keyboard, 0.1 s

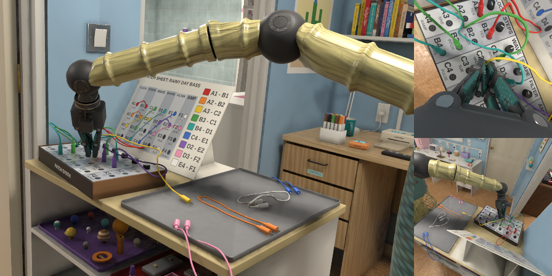R -297 318 1138, -3 89 46, 100 0 5, 6. Base. Camera 1217, 2 23 97, 100 -8 0

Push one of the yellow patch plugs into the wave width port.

> z10
